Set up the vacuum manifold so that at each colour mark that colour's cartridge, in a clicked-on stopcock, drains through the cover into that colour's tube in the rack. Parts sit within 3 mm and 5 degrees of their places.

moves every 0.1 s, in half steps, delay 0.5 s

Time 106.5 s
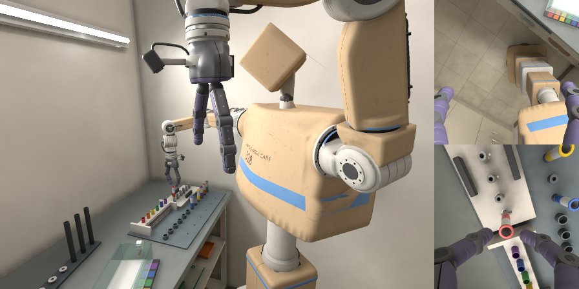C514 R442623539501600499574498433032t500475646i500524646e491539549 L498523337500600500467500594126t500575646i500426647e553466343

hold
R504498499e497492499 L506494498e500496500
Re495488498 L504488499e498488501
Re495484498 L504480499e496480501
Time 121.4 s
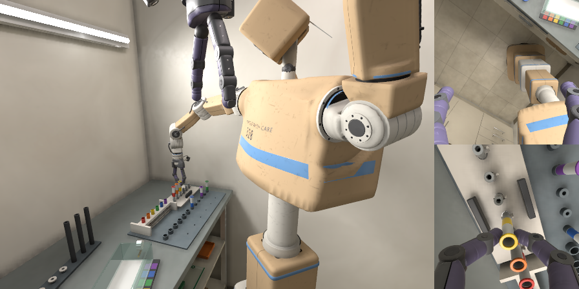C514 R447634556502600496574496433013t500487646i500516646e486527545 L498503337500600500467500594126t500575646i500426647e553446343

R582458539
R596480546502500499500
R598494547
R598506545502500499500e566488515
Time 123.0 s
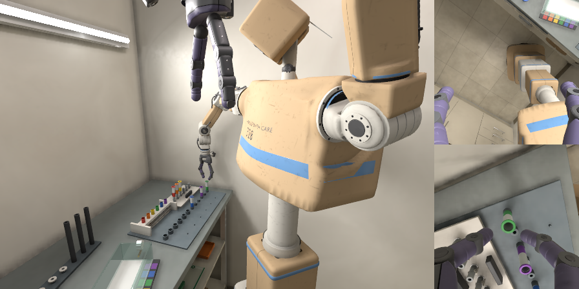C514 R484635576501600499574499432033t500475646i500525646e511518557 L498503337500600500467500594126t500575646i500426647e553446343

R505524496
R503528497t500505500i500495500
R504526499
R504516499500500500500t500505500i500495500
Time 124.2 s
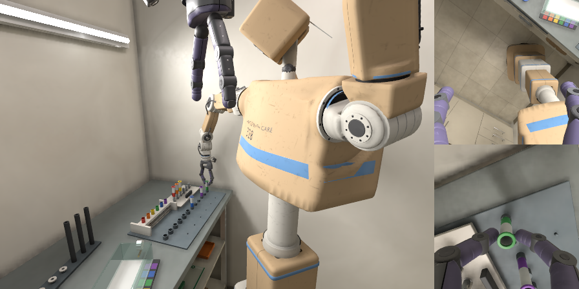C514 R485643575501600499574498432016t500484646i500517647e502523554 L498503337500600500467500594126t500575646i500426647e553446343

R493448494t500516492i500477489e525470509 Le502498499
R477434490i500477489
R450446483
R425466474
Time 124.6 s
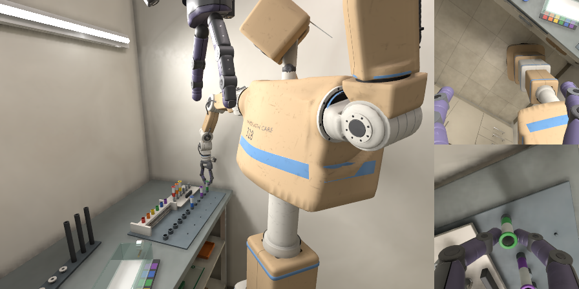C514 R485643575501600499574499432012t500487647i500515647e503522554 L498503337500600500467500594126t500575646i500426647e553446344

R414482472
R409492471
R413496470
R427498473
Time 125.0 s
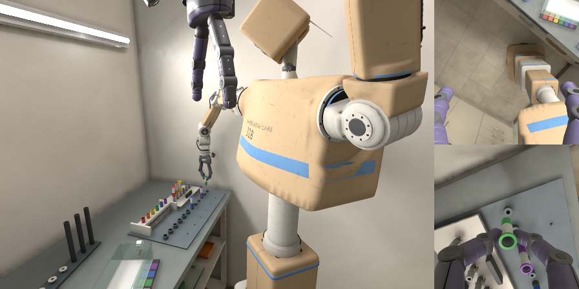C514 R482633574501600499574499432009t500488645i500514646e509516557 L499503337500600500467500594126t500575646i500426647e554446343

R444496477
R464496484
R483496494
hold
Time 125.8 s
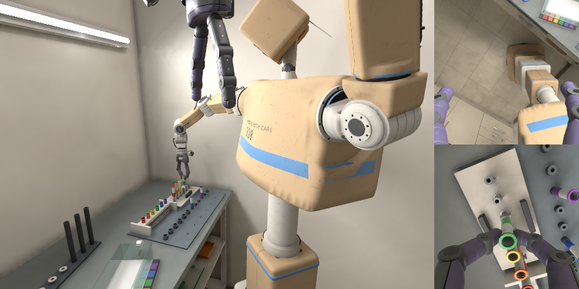C514 R450629564501600499574498432009t500488645i500514646e490525548 L498503337500600500467500594126t500575646i500426647e554446343

R503508497
R504508499
R504508499
R504510499500500500500
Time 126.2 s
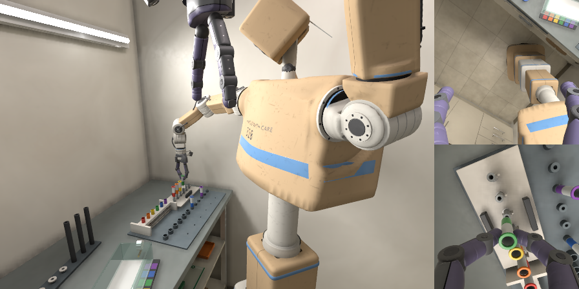C514 R450629564501600499574498432009t500488645i500514646e490525548 L498503337500600500467500594126t500575646i500426647e554446343

R504512499
R504510499
hold
hold
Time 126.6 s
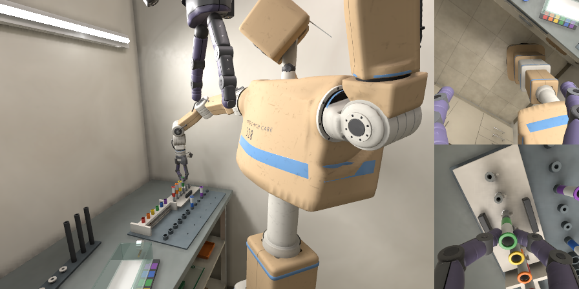C514 R450632564502600498574497432009t500488645i500514646e488527546 L498503337500600500467500594126t500575646i500426647e554446343

R502496499t500511495i500482492
Rt500504499i500494498
Rt500499500i500501500
R503492497t500497500i500503500
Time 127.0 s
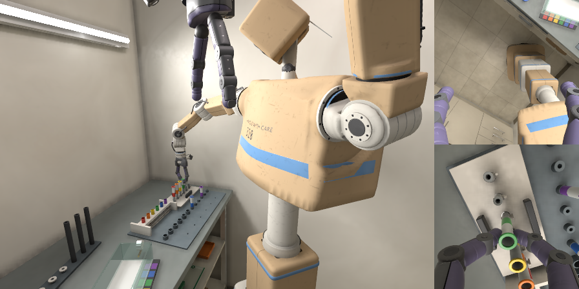C514 R450635564502600498574497432009t500488645i500514646e487528545 L498503337500600500467500594126t500575646i500426647e554446343

R503480497t500495500i500505500
R504466499t500489500i500510500
R507444495i500508500
R509426486t500494500
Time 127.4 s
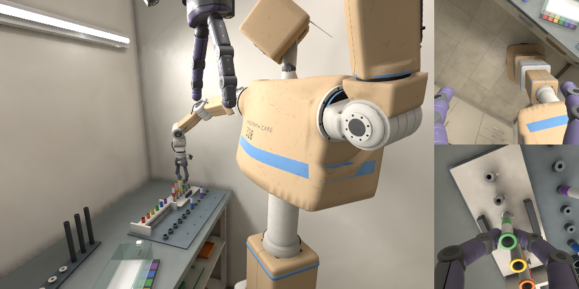C514 R450634564502600498574497432011t500487646i500515646e487529545 L498503337500600500467500594126t500575646i500426647e554446343

R518424463
R528436441
R534458424
R540480411
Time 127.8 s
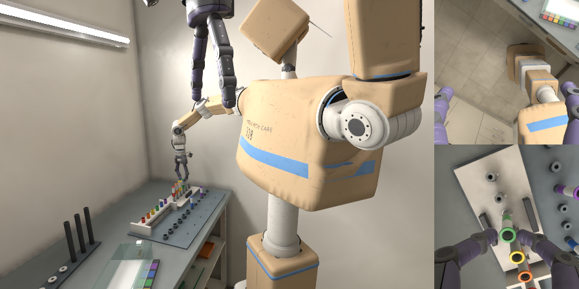C514 R450628564502600499574498432030t500477646i500523646e490524548 L498503337500600500467500594126t500575646i500426647e554446343

R540496407500500500500
R540504407
R538524416
R533546431
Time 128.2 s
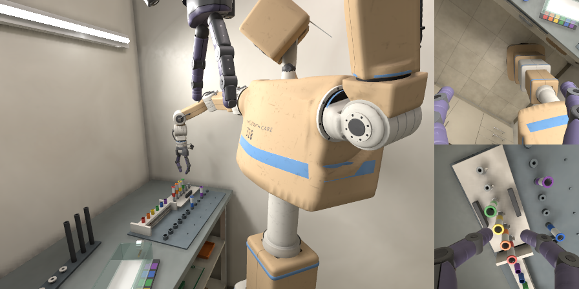C514 R454615555502600499574498432033t500475646i500525646e498519553 L498503337500600500467500594126t500575646i500426647e554446343

R524566452
R515572473498500501500
R510560487
R506540493
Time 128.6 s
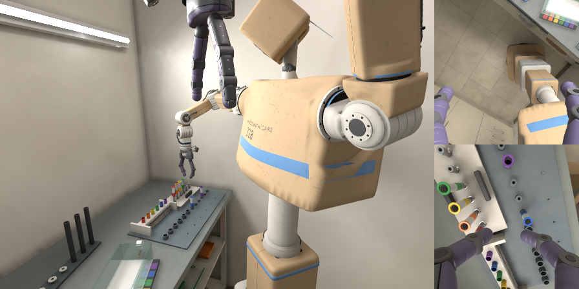C514 R462616535501600500574499432033t500475646i500525646e503517555 L498503337500600500467500594126t500575646i500426647e554446343

R503518497
hold
hold
hold
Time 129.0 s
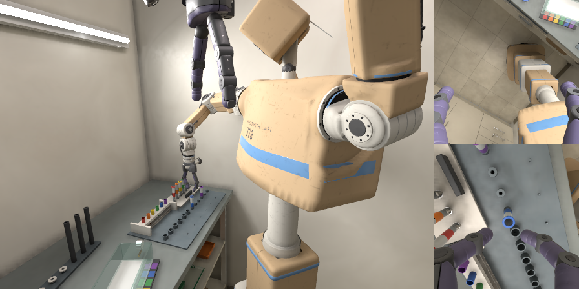C514 R466632527502600499574498432033t500475646i500525646e495522551 L498503337500600500467500594126t500575646i500426647e554446343

hold
hold
R502496499
R502496499
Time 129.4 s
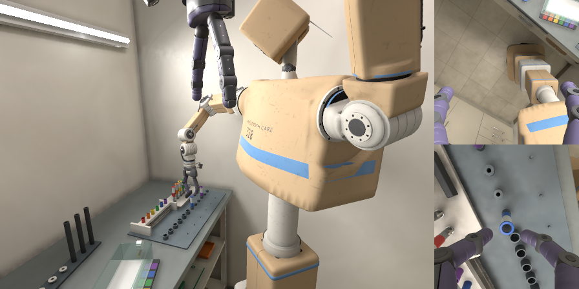C514 R466635526501600499574498432033t500475646i500525646e494524550 L498503337500600500467500594126t500575646i500426647e554446343

hold
R502496499
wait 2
R504508499
R504518499
R504526499
R502530499t500505500i500496500
R502526499e480514487
R504516499i500496500
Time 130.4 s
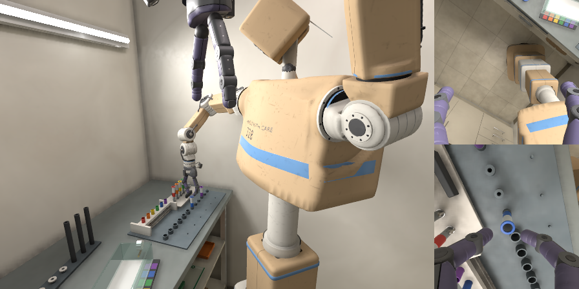C514 R466635526501600499574498432033t500475646i500525646e494524550 L498503337500600500467500594126t500575646i500426647e554446343

Rt500504500i500496500
R504500499t500504500i500496500
Rt500504500i500496500
Rt500504500i500496500
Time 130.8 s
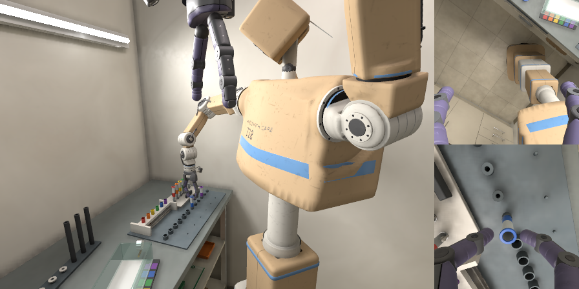C514 R466642526502600499574498432027t500479646i500522646e491527548 L498503337500600500467500594126t500575646i500426647e554446343

Rt500504500i500496500
R502494499t500504500i500496500
R502480499t500499500i500500501
R503464501t500505498i500491497
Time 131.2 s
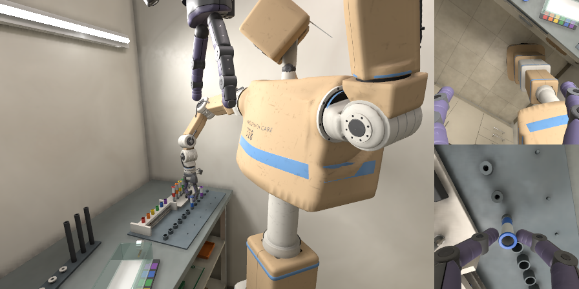C514 R466643526501600499574498432018t500483646i500518646e490527547 L498503337500600500467500594126t500575646i500426647e554446344

R502444510t500511495i500482492
R500432526t500516492i500477488
R498442555t500515493i500479490
R496462581t500516493i500478490
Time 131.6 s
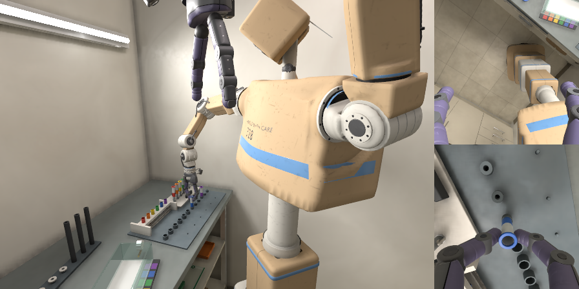C514 R466642526501600499574498432013t500486646i500516647e491527548 L498503337500600500467500594126t500575646i500426647e554446344

R494480595
R491490596
R485496598
R478496597
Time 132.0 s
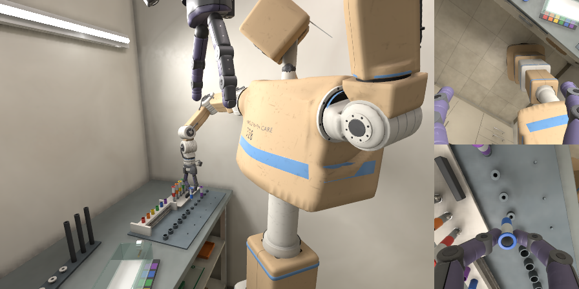C514 R466631531501600499574499432009t500487645i500513646e496522551 L498503337500600500467500594126t500575646i500426647e554446344

R468496588
R460498574503500501500
R464502551
R475506534
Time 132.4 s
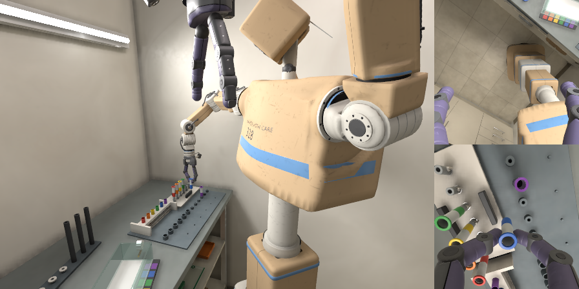C514 R463628554501600498574498432009t500488645i500514646e501519554 L498503337500600500467500594126t500575646i500426647e554446344

R490504517
hold
hold
hold
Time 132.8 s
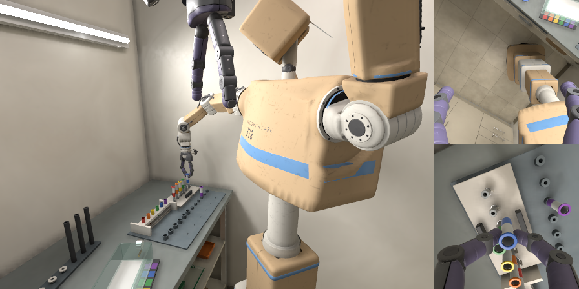C514 R454628570501600498574498432009t500488645i500514646e493524550 L498503337500600500467500594126t500575646i500426647e554446343

hold
hold
R503502497
R504506499499500498500
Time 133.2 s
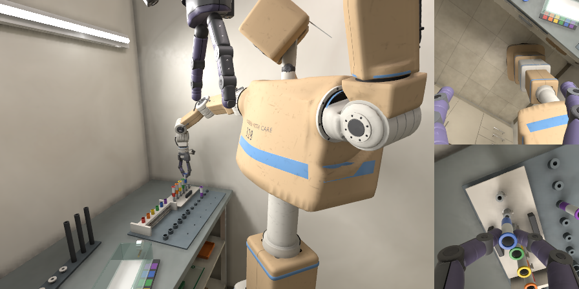C514 R453629572501600499574498432009t500488645i500514646e491526548 L498503337500600500467500594126t500575646i500426647e554446343

R504506499
R504506499
R503508497
R504510499
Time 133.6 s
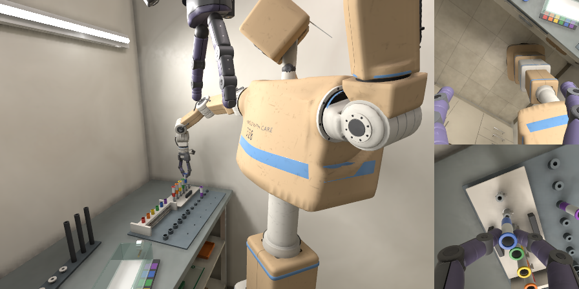C514 R453629572501600499574499432009t500488645i500514646e490526548 L498503337500600500467500594126t500575646i500426647e554446343

R504510499
R504510499
hold
hold
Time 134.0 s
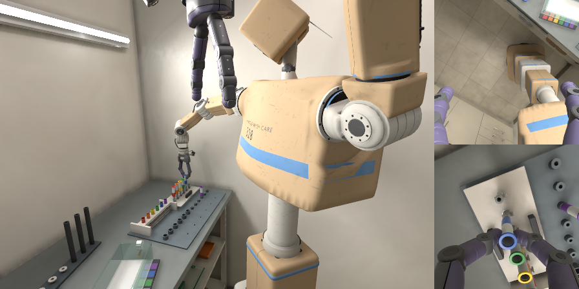C514 R453632572502600499574497432009t500488645i500514646e489528547 L498503337500600500467500594126t500575646i500426647e554446343

Rt500511495i500483492
R502496499t500504499i500494498
R501494497t500499500i500501500
R503492497t500497500i500503500
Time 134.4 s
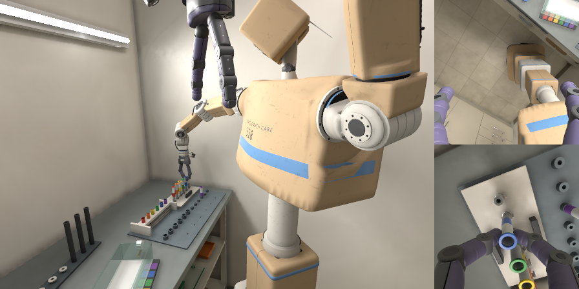C514 R453635572502600499574498432009t500488645i500514646e488530545 L498503337500600500467500594126t500575646i500426647e554446343

R504482499t500495500i500504500
R504466499t500489500i500510500
R507444495i500508500
R513426490
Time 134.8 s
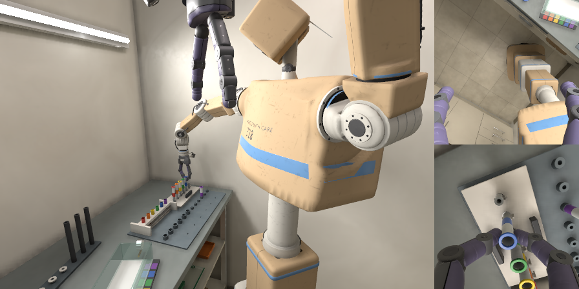C514 R453634572502600499574498432011t500487646i500515646e488530545 L498503337500600500467500594126t500575646i500426647e554446344

R534424476
R554436463
R570460453e583474531
R577486446e575488522
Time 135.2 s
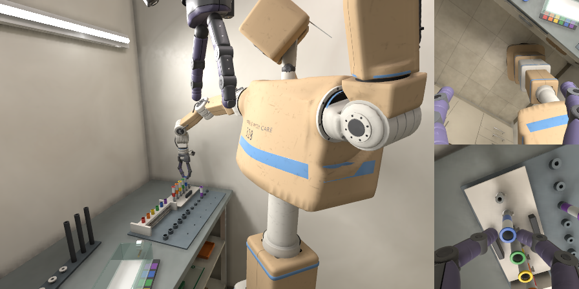C514 R453628572502600499574498432029t500477646i500523646e491525548 L498503337500600500467500594126t500575646i500426647e554446343

R574520447
R564548455498500501500
R542566470
R526572483
